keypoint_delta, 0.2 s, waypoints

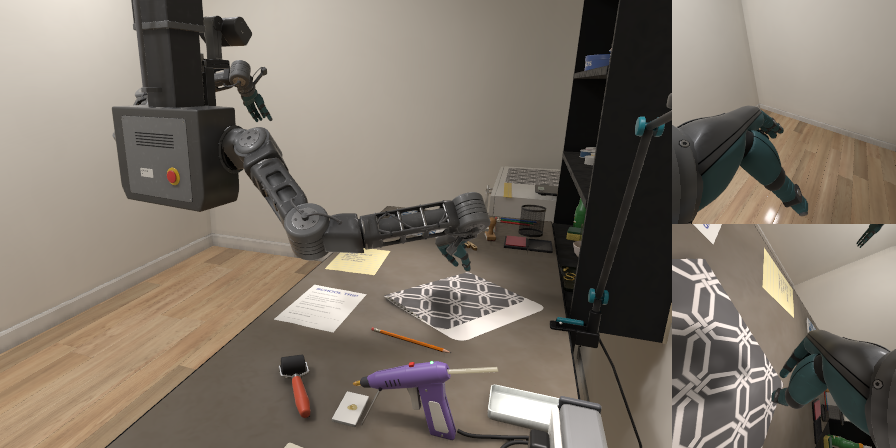R 317 441 1127, 48 83 29, -53 1 85, 13, tips 15 27 125, 16 65 127, 6 44 69, -10 41 62. L -274 127 1896, 48 85 20, 39 0 -92, 96, tips 15 12 123, 21 -106 124, 4 -106 125, -13 -107 122. Base. Camera 514, 0 29 96, 100 0 0

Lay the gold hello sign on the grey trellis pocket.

R511484547509500489490500517t500491499i499513499m500500502r500500504 L500500500 B500500500
